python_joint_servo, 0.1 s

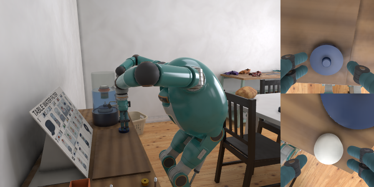R joints 106 94 -82 132 95 -77 120, 393 -276 64, 0 0 -100, 53 -85 0, 63, tips 0 -41 146, 12 39 147, -12 39 147. L joints 117 63 -90 121 -87 75 -8, 425 126 44, -1 1 -100, 1 -100 -1, 62, tips 0 40 145, 12 -39 147, -12 -39 147. Torso joints 380. Base. Camera 515 1054 438, -19 -95 -23, -98 20 -2
right.servo_j([1.850, 1.636, -1.431, 2.297, 1.655, -1.339, 2.088])
right.gripper.move(0.063)
right.move_thumb(0.000, -0.041, 0.146)
right.move_index(0.012, 0.039, 0.147)
right.move_middle(-0.012, 0.039, 0.147)
left.servo_j([2.034, 1.107, -1.569, 2.112, -1.515, 1.317, -0.133])
left.gripper.move(0.062)
left.move_thumb(0.000, 0.040, 0.145)
left.move_index(0.012, -0.039, 0.147)
left.move_middle(-0.012, -0.039, 0.147)
torso.move(0.380)
base.move(0.000, 0.000, 0.000)

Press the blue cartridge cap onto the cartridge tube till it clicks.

right.move_index(0.012, 0.040, 0.147)
left.servo_j([2.009, 1.096, -1.580, 2.109, -1.547, 1.301, -0.125])
left.gripper.move(0.063)
left.move_thumb(0.000, 0.041, 0.145)
left.move_middle(-0.012, -0.040, 0.147)
